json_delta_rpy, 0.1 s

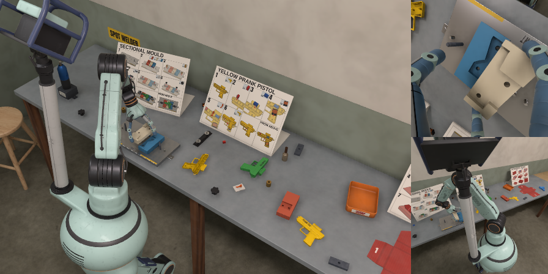R 370 195 83, -2 -45 -89, 2 89 -45, 126, tips 0 -62 149, 67 33 148, -69 33 148. Base. Camera -671 -901 1444, 59 43 -68, 58 -81 0

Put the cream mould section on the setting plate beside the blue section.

{"arm": {"position": {"x": 0.4, "y": 0.8, "z": -6.0}, "rotation": {"roll": 0.3, "pitch": 0.0, "yaw": 0.0}, "grip": 0.78}}
